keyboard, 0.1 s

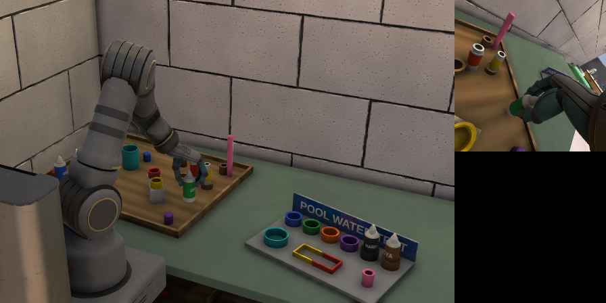R -81 745 1365, 0 100 0, 99 0 10, 24, tips 13 20 104, 20 57 105, 6 58 105. Base. Camera 1692, 1 44 90, 100 -2 0

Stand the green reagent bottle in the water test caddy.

> a1 x15
